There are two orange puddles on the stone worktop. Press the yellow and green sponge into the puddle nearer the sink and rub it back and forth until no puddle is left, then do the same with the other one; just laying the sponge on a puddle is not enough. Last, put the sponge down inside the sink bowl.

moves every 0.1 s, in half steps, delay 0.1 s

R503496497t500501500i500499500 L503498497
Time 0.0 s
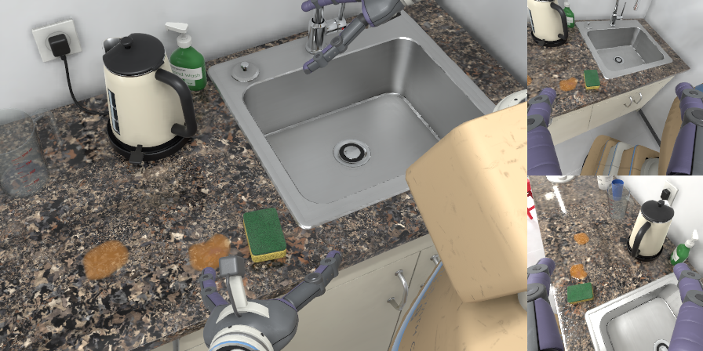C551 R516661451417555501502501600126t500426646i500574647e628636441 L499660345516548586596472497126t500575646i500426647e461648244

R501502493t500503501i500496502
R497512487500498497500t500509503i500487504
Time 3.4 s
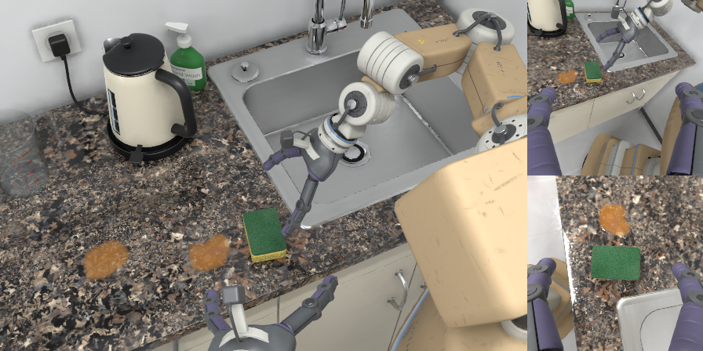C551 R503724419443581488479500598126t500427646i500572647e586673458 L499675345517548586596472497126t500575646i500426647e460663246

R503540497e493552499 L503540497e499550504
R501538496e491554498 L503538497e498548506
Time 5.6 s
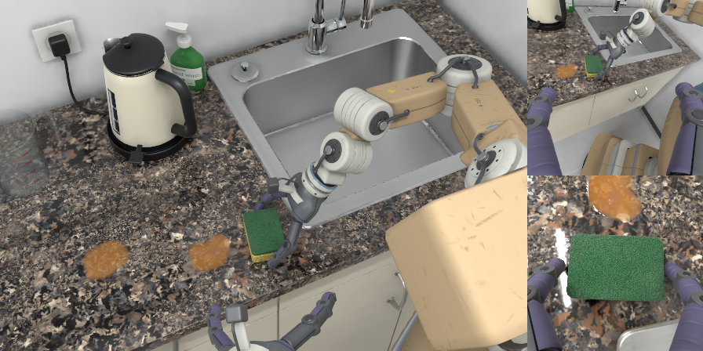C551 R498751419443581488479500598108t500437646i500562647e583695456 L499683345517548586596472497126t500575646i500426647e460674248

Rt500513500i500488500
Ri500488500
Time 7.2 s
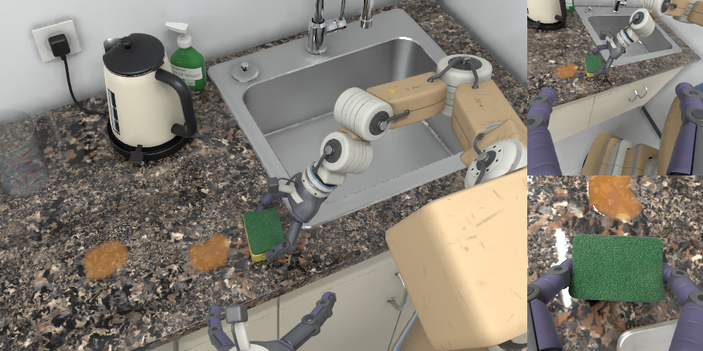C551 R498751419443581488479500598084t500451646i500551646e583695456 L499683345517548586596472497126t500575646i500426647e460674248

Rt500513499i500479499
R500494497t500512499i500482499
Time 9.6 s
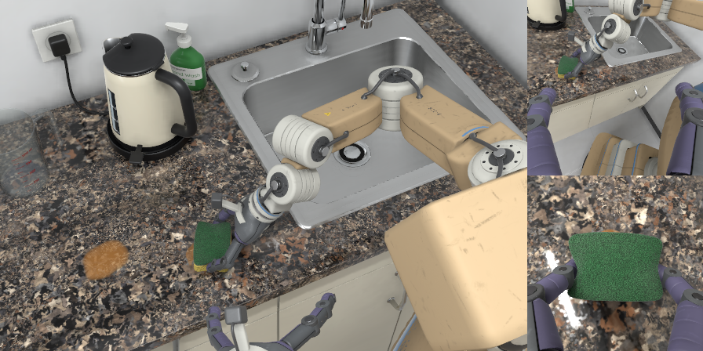C551 R474753414440580501502500600070t500456646i500543647e554696450 L499683345517548586596472497126t500575646i500426647e460674248

R513500537
R507500504
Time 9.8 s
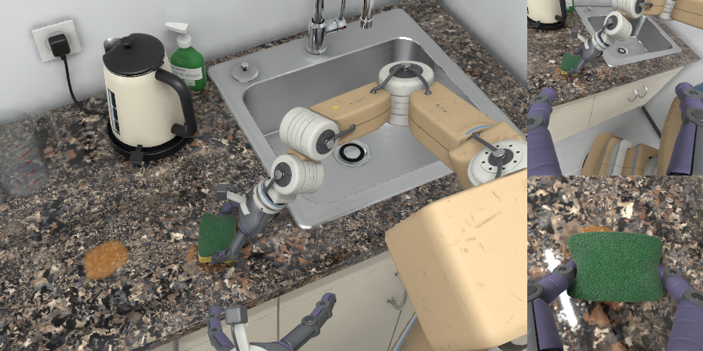C551 R476753419440580501502500600070t500456646i500543647e559695452 L499683345517548586596472497126t500575646i500426647e460674248

R504500464
R503500430
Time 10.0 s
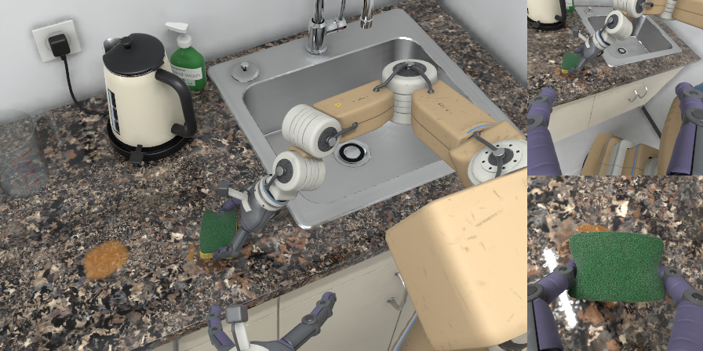C551 R476753418440580501502500600070t500457646i500544647e560695452 L499683345517548586596472497126t500575646i500426647e460674247

R502498416
R500498425
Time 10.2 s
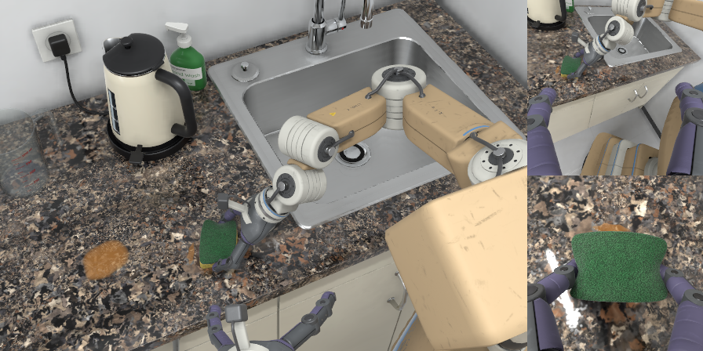C551 R476753411440580501502500600070t500458646i500545647e556696450 L499683345517548586596472497126t500575646i500426647e460674248

R500498450e457494483
R495498493e489482501
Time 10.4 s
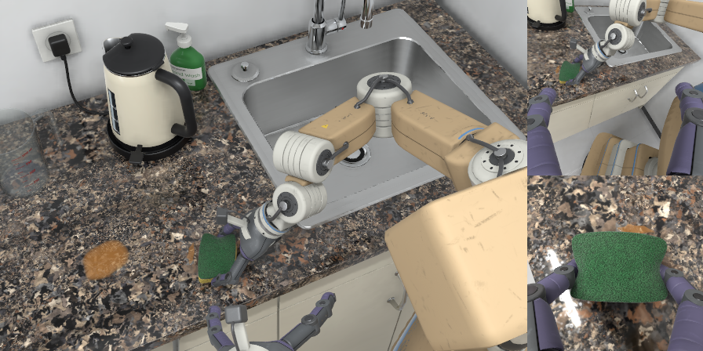C551 R476753404440580501502500600070t500458646i500545647e549697447 L499683345517548586596472497126t500575646i500426647e460674248

R492498532e520486517 L503498500
R488498565e544492526
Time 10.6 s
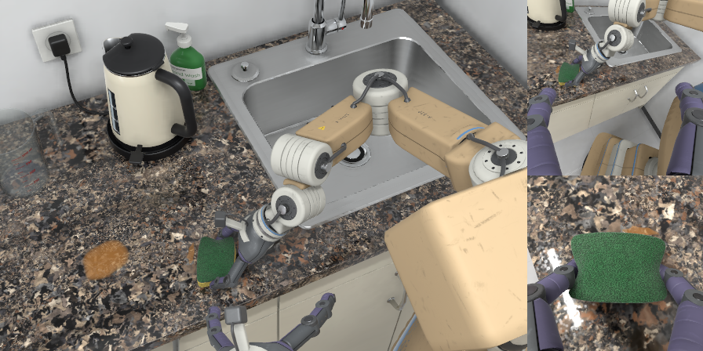C551 R475753404440580501502500600070t500457646i500544647e548695447 L499683345517548586596472497126t500575646i500426647e460674248

R488500581e551492527
R488498571e539494519
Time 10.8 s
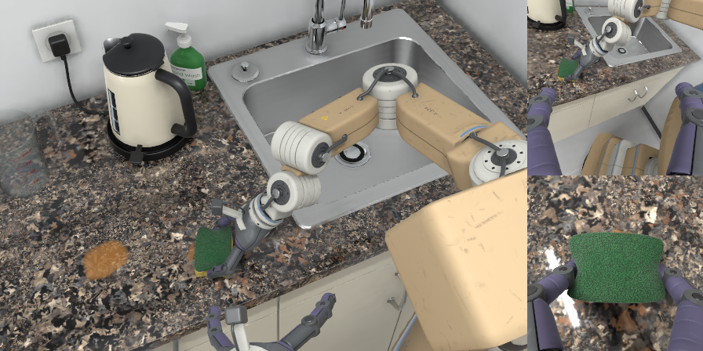C551 R474753412440580501502500600070t500457646i500543647e552694449 L499683345516548586596472497126t500575646i500426647e460674248

R489498545500500503500e521494509
R488498505e496500499
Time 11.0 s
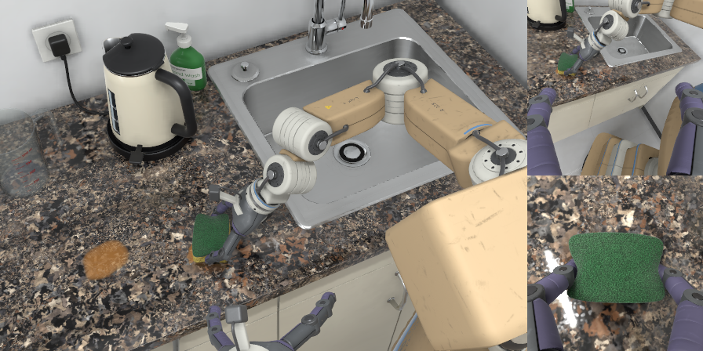C551 R472753418440580501502500600070t500457646i500543647e556693451 L499683345516548586596472497126t500575646i500426647e460674248

R487498466
R485500430
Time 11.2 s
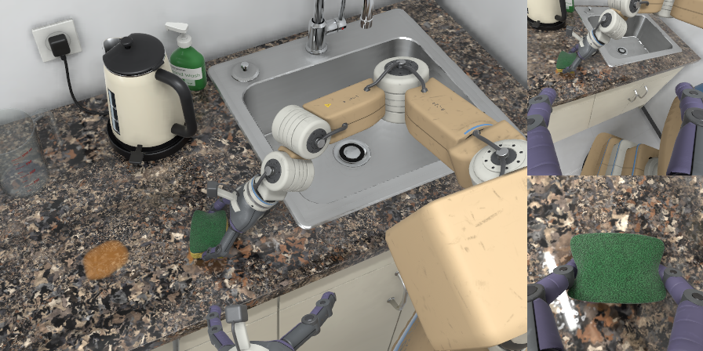C551 R471753418440580501502500600070t500457646i500544647e556693452 L499683345517548586596472497126t500575646i500426647e460674248

R482498415
R484498425
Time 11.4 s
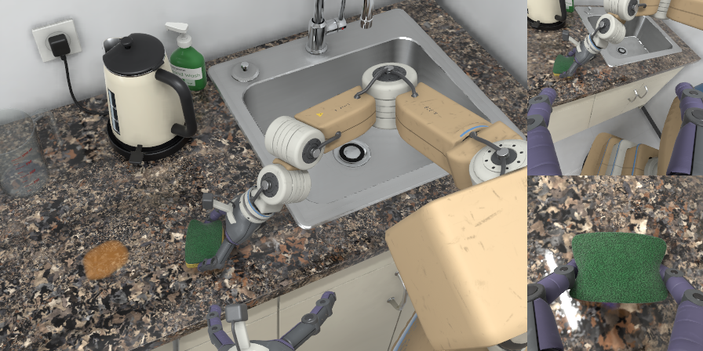C551 R469753411439580501502500600070t500458646i500545647e551694449 L499683345517548586596472497126t500575646i500426647e460674248

R488498451
R495498493
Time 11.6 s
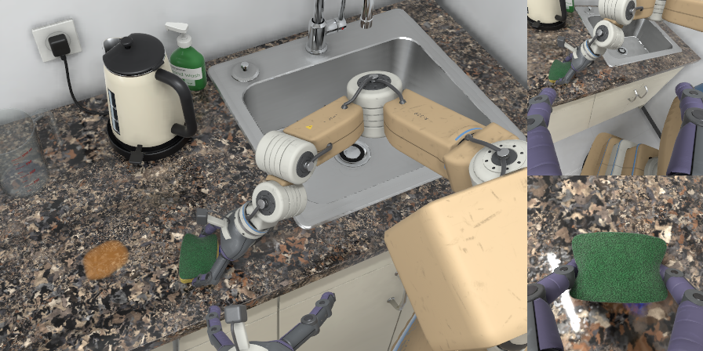C551 R467753404439580501502500600070t500458646i500545647e545695445 L499683345517548586596472497126t500575646i500426647e460674248

R500498531
R503498565
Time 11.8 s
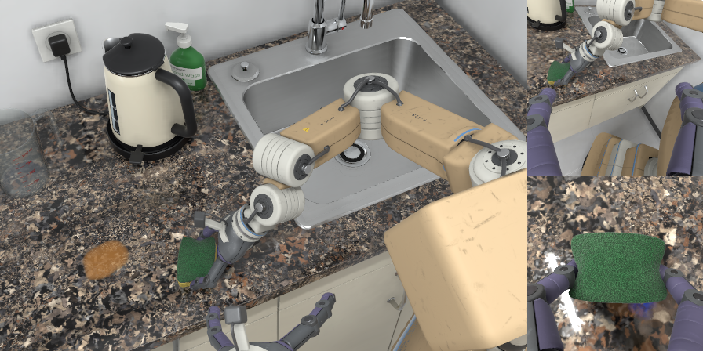C551 R467753404439580501502500600070t500457646i500544647e544695444 L499683345517548586596472497126t500575646i500426647e460674248

R505500582
R504500573
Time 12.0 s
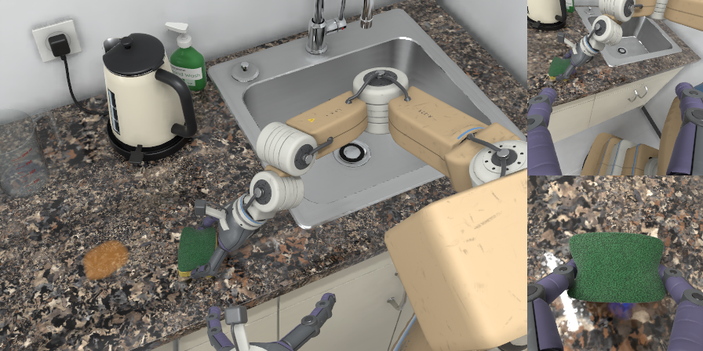C551 R467753412440580501502500600070t500457646i500544647e548694447 L499683345516548586596472497126t500575646i500426647e460674248

R506498546
R507498504
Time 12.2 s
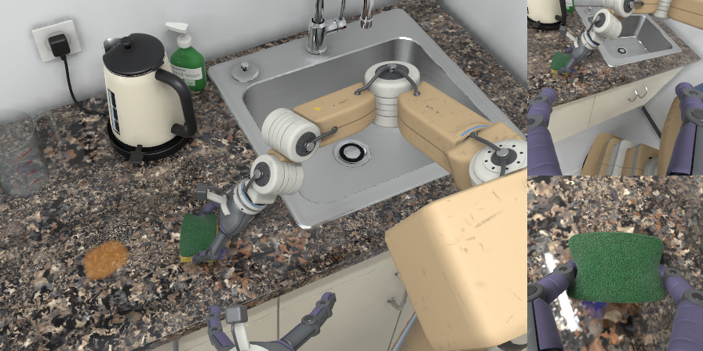C551 R467753419439580501502500600070t500457646i500543647e552693450 L499683345516548586596472497126t500575646i500426647e460674248

R508494465
R507480438
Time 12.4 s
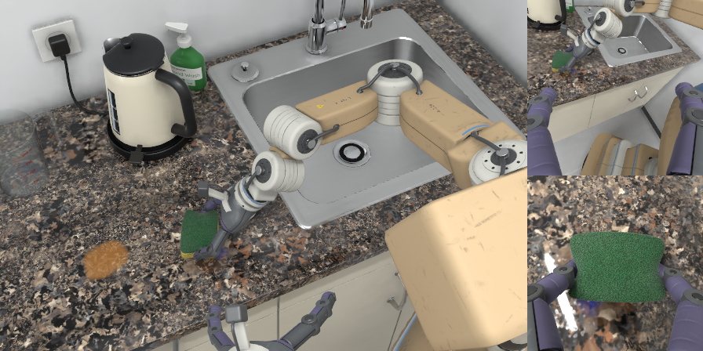C551 R467753418439580501502500600070t500457646i500544647e554693450 L499683345517548586596472497126t500575646i500426647e460674248

R493460430
R462448445
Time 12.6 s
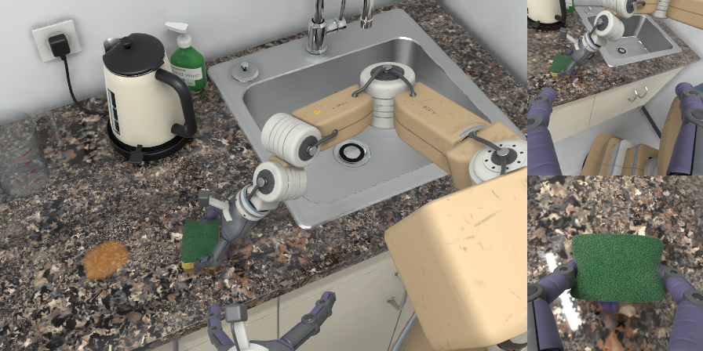C551 R468750411439580501502500600070t500457646i500544647e550693449 L499683345517548586596472497126t500575646i500426647e460674248

R433450465501502498500t500505500i500492500e424460463
R409470487501504498500e428462456
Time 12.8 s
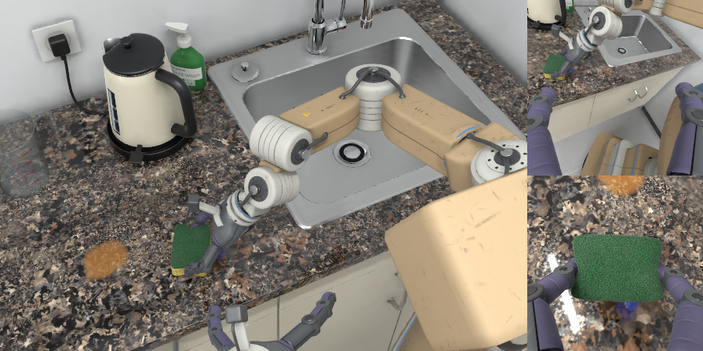C551 R463745406439580501502500600070t500457646i500544647e543691446 L499683345516548586596472497126t500575646i500426647e460674248

R395486501500504500500i500491499e437478453
R391496506500504503500
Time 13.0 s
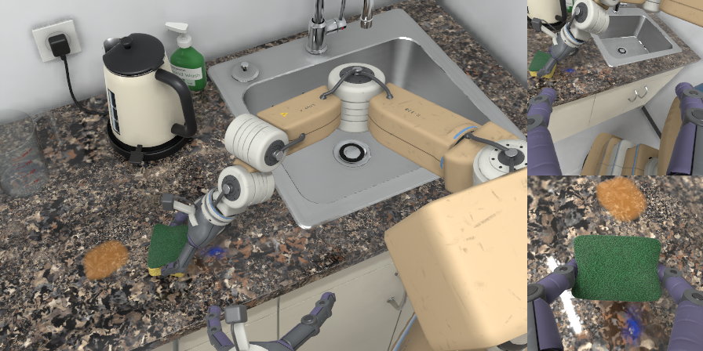C551 R452743406440580503504500600070t500457646i500544647e536687441 L499683345516548586596472497126t500575646i500426647e460674248

R393498507500504503500
R405502505500504503500i500493500
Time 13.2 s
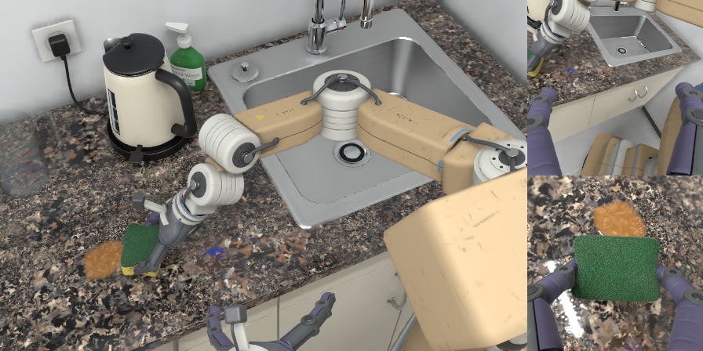C551 R441743406440580503505500600069t500457646i500543647e529685436 L499683345516548586596472497126t500575646i500426647e460674248

R424506504e452484439
R449508505502502504500e466486453
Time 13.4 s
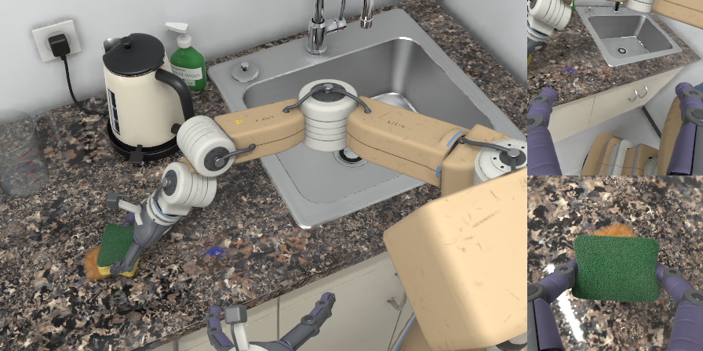C551 R431744407440580504507500600069t500457646i500543647e524684429 L499683345516548586596472497126t500575646i500426647e460674248

R473508504e483494473
Re492498488
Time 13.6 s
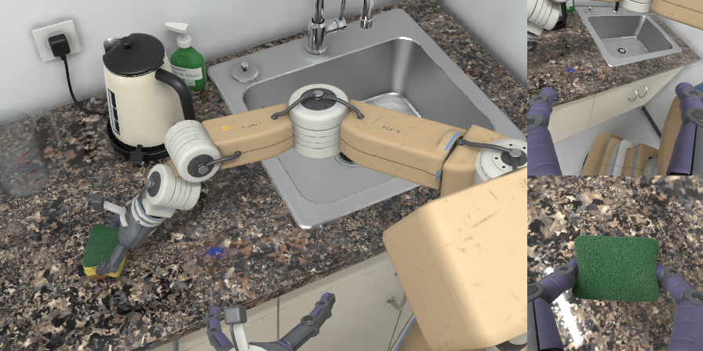C551 R425745407439579504507500600069t500457646i500543647e519682423 L499683345516548586596472497126t500575646i500426647e460674248

hold
hold
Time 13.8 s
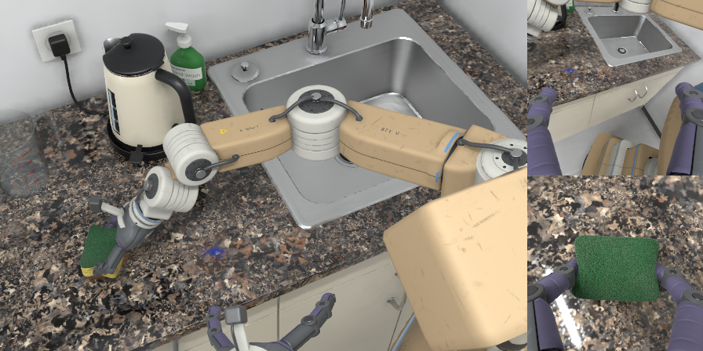C551 R425746407439579505507500600069t500457646i500543647e519682423 L499683345517548586596472497126t500575646i500426647e460674248

hold
R503498500
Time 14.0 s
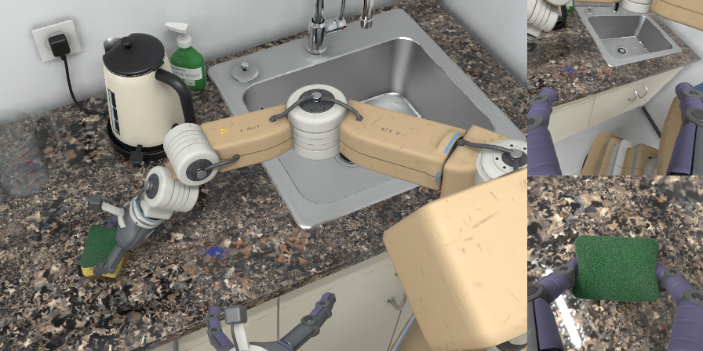C551 R425746407439579505507500600069t500457646i500543647e519682423 L499683345517548586596472497126t500575646i500426647e460674248

hold
R503510500i500493500
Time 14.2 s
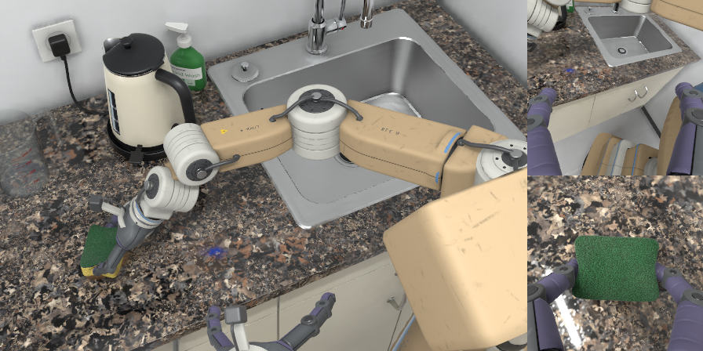C551 R425746407439579505507500600069t500457646i500543647e519682423 L499683345517548586596472497126t500575646i500426647e460674248

R504526498e495506491
R504534498e496510489
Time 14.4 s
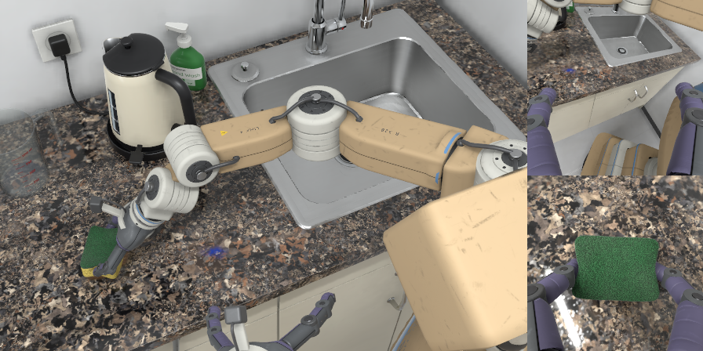C551 R425747407439579504507500600070t500457646i500544647e519682423 L499683345517548586596472497126t500575646i500426647e460674248

R503528500e496510489
R511516486e497502495
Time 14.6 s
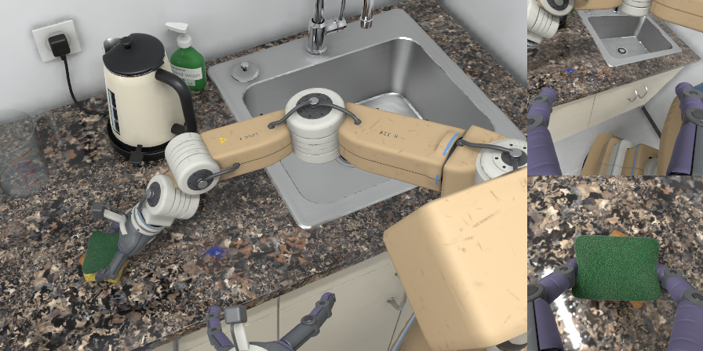C551 R425751407439579504507500600070t500457646i500544647e519683422 L499683345517548586596472497126t500575646i500426647e460674248

R520506467e497498497
R521504453i500492499e493500489
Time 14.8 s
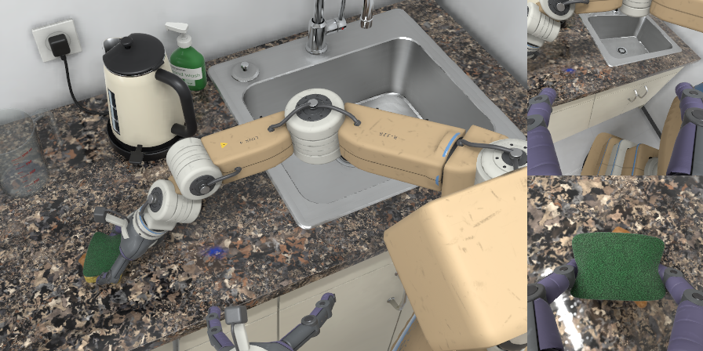C551 R426752406439579505507500600070t500458646i500544647e519683422 L499683345517548586596472497126t500575646i500426647e460674248

R515500447i500491499
R510500472
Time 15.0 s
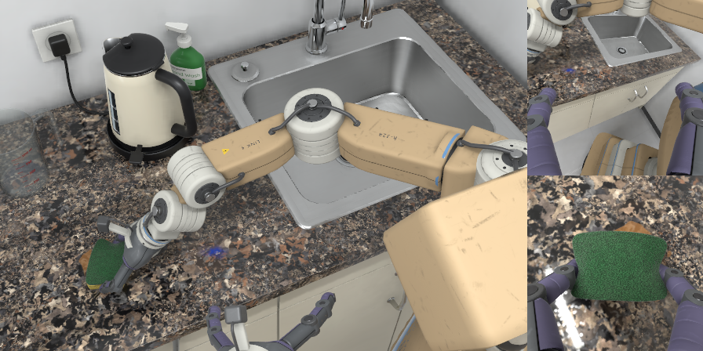C551 R428753401439579505507500600070t500458646i500545647e519683422 L499683345517548586596472497126t500575646i500426647e460674248

R508500512
R509500555i500492500
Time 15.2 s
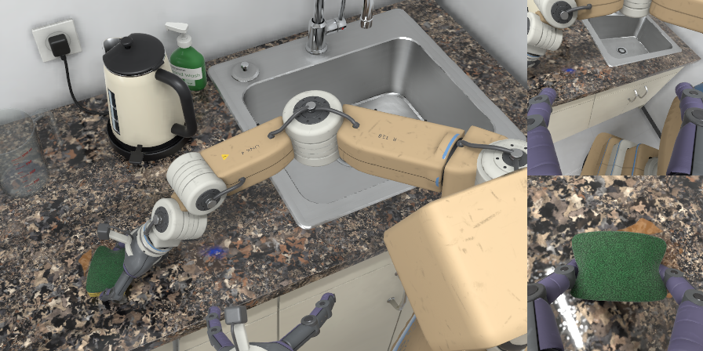C551 R428753400439579505507500600069t500458646i500543646e519683422 L499683345517548586596472497126t500575646i500426647e460674248

R511498584
R511498587
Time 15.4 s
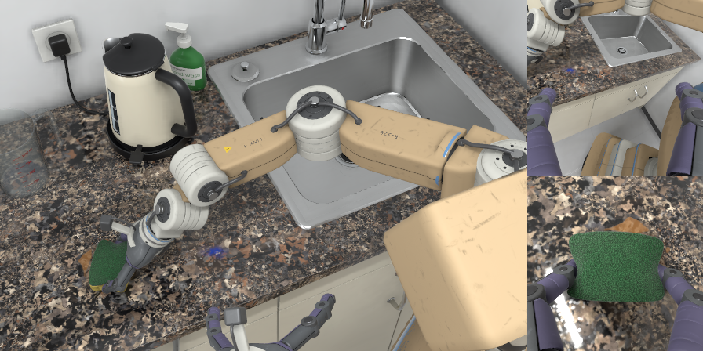C551 R429753405439579504507500600069t500457646i500543647e520683423 L499683345517548586596472497126t500575646i500426647e460674248

R509500567
R501500527e500492500
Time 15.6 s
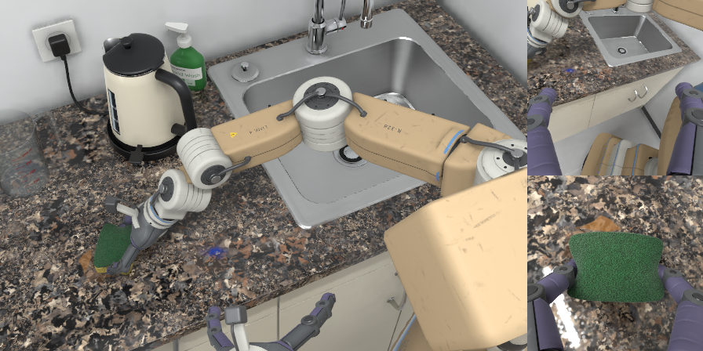C551 R429753415439579504507500600069t500457646i500543647e523682429 L499683345517548586596472497126t500575646i500426647e460674248

R492498488
R482498446
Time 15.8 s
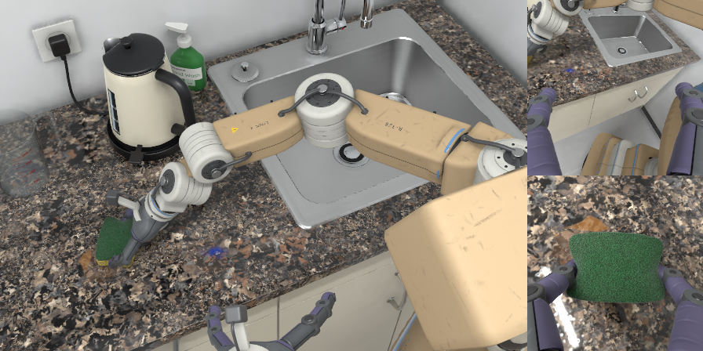C551 R429753415439579504507500600069t500457646i500543647e523681429 L499683345516548586596472497126t500575646i500426647e460674248

R478500417
R478498417
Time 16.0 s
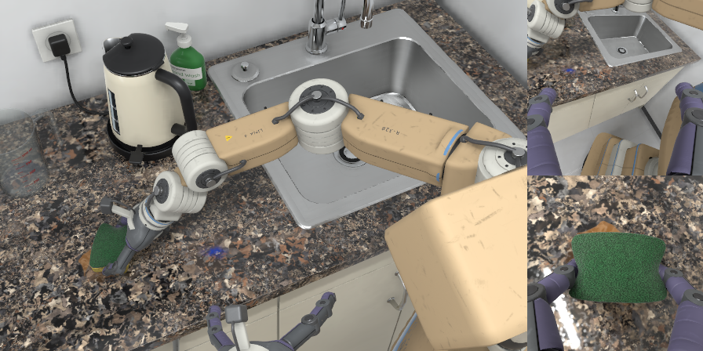C551 R426753407439579504507500600069t500458646i500544647e519681422 L499683345517548586596472497126t500575646i500426647e460674248

R482498433
R487498471
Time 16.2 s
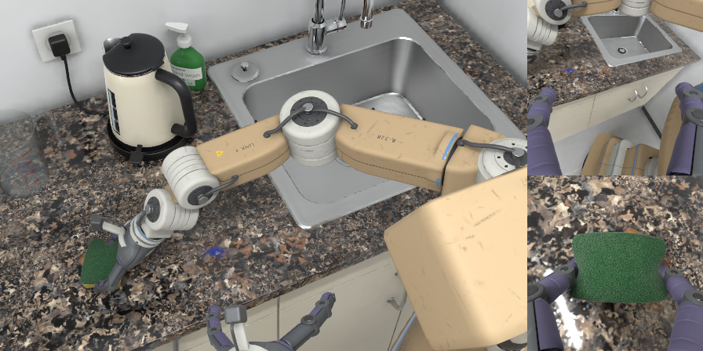C551 R424753401439579505507500600069t500458646i500544647e517681419 L499683345517548586596472497126t500575646i500426647e460674248

R490500515
R490500556
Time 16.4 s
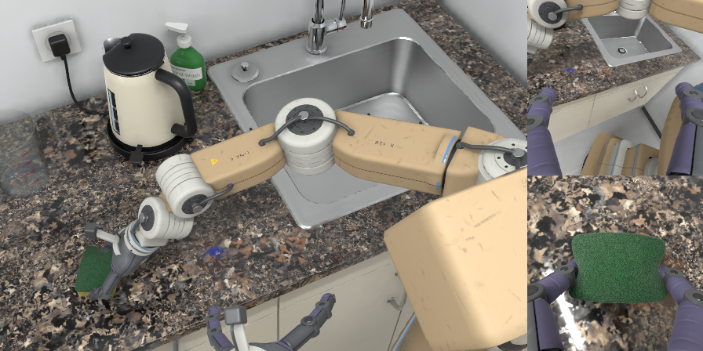C551 R423753399439579505507500600069t500458646i500544647e515681415 L499683345517548586596472497126t500575646i500426647e460674248

R491500586e502494507
R493498587e496494502
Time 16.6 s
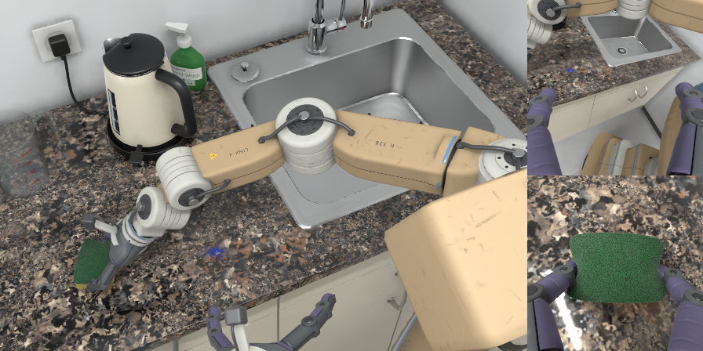C551 R421753405439579504507500600069t500457646i500543647e515681416 L499683345516548586596472497126t500575646i500426647e460674248

R492498572e496498492
R496498530e493498484
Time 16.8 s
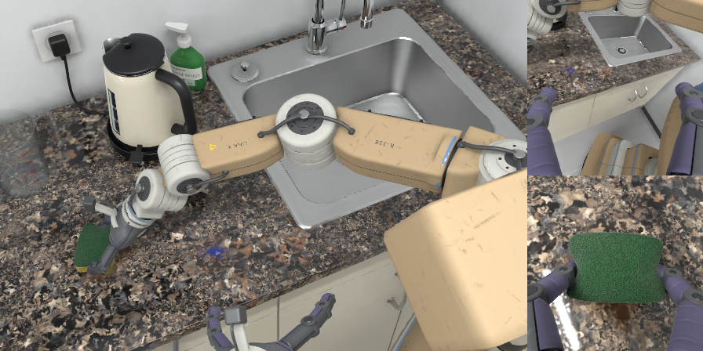C551 R419753415439579504507500600069t500457646i500543647e515680416 L499683345517548586596472497126t500575646i500426647e460674248

R499496486e489496478
R499498445e487496469
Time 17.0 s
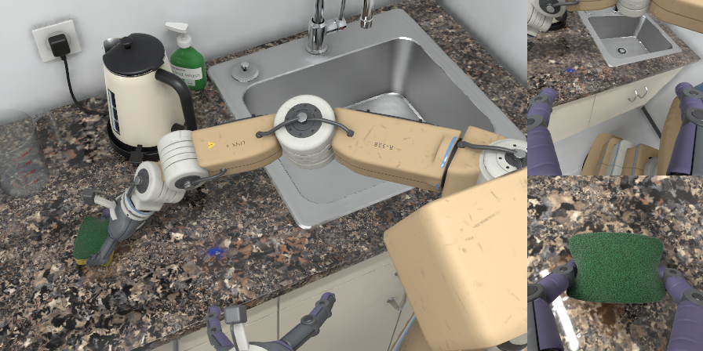C551 R419753416439579504507500600069t500457646i500543647e515680416 L499683345517548586596472497126t500575646i500426647e460674248

R498500418
R499498416
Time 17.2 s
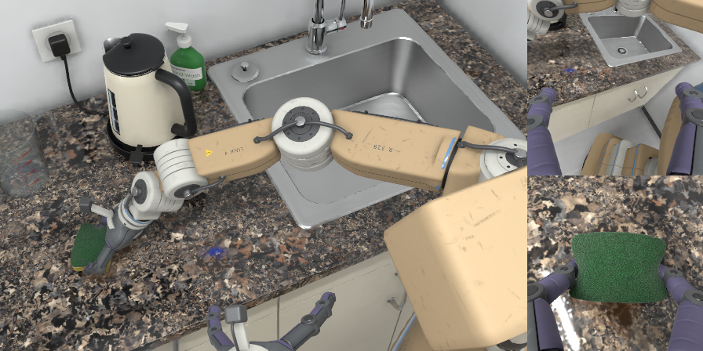C551 R418753409439579504507500600069t500458646i500544647e514679414 L499683345517548586596472497126t500575646i500426647e460674248

R499498432
R505498473
